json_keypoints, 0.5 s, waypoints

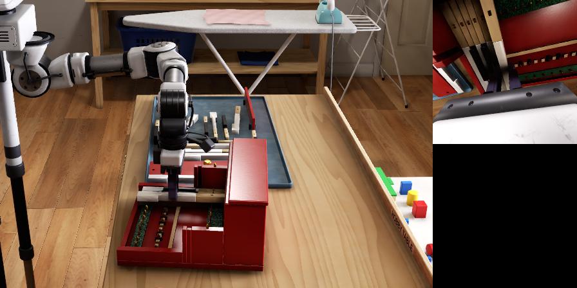R 629 -382 73, 0 1 -100, -9 -100 -1, 15. Base. Camera 654 -1842 843, 5 91 -40, 100 -5 1
{"arm": {"points": [629.7, -382.9, 193.3, 630.9, -364.6, 73.4, 627.5, -399.7, 73.2]}, "base": [0.0, 0.0, 0.000]}

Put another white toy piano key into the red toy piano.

{"arm": {"points": [629.7, -382.8, 179.3, 630.6, -367.7, 59.4, 627.8, -396.6, 59.2]}, "base": [0.3, 0.3, 0.000]}
